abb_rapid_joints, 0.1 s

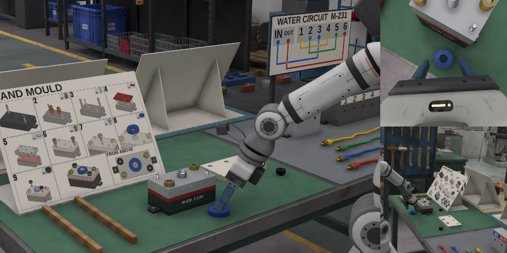R joints -31 -17 143 0 27 1, 355 178 39, 39 23 -89, 51 -86 0, 74. Torso joints 261. Base. Camera -574 1113 624, 71 -63 -30, -66 -75 1
MoveAbsJ [-31.3,-16.9,142.5,-0.2,27.2,0.7], vmax, fine, tool0;
g_MoveTo 73.9;
Set_torso [261.5];
Set_base [0.0,0.0,0.0];

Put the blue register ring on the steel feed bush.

MoveAbsJ [-31.3,-15.3,142.5,-0.3,25.8,0.8], vmax, fine, tool0;
Set_base [0.3,0.0,0.0];
